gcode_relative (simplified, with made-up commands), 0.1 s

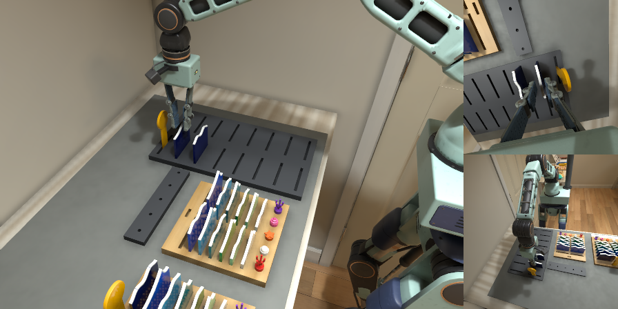R 680 2 121, 0 0 -100, 100 1 0, 22. Base. Camera 308 710 688, 23 -72 -65, -94 -34 4

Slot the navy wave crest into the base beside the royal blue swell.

G4 P0
